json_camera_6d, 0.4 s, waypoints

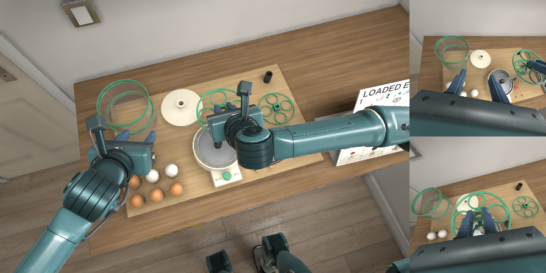R 47 -70 592, -18 -43 88, 97 -25 8, 21. L -149 -1 535, 7 -42 91, 100 5 -6, 50. Base. Camera 1682, -2 -36 -93
{"right": {"position": [0.047, -0.070, 0.592], "rotation": [-0.187, -0.868, -0.460, 0.965, -0.250, 0.078], "gripper": 0.021}, "left": {"position": [-0.149, -0.001, 0.535], "rotation": [0.026, -0.907, -0.420, 0.997, 0.054, -0.055], "gripper": 0.050}, "base": [0.000, 0.000, 0.000]}

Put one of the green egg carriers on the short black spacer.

{"right": {"position": [0.041, -0.050, 0.587], "rotation": [-0.200, -0.868, -0.453, 0.960, -0.265, 0.084], "gripper": 0.001}, "left": {"position": [-0.149, -0.001, 0.535], "rotation": [0.026, -0.907, -0.420, 0.997, 0.054, -0.055], "gripper": 0.050}, "base": [0.000, 0.000, 0.000]}
